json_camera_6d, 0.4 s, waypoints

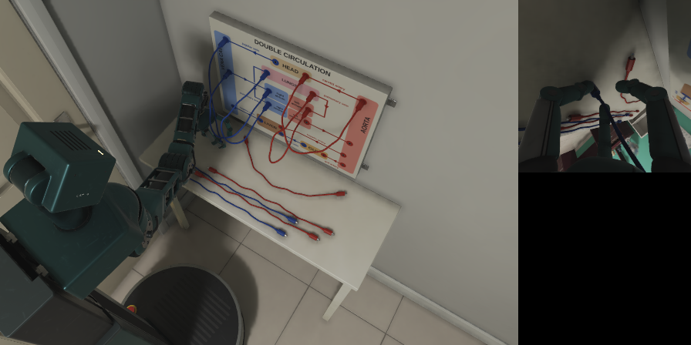R -133 -121 1471, 56 58 59, 74 -3 -67, 40, tips 0 -28 152, 25 14 152, -25 14 152. Base. Camera 1262, -2 -50 -87
{"arm": {"position": [-0.133, -0.121, 1.471], "rotation": [0.376, -0.813, 0.445, 0.739, -0.027, -0.673], "gripper": 0.040, "thumb": [0.000, -0.028, 0.152], "index": [0.025, 0.014, 0.152], "middle": [-0.025, 0.014, 0.152]}, "base": [0.000, 0.000, 0.000]}

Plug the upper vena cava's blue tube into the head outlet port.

{"arm": {"position": [-0.141, -0.120, 1.472], "rotation": [0.378, -0.811, 0.446, 0.738, -0.026, -0.674], "gripper": 0.028, "thumb": [0.000, -0.022, 0.153], "index": [0.020, 0.012, 0.152], "middle": [-0.021, 0.012, 0.152]}, "base": [0.000, 0.000, 0.000]}
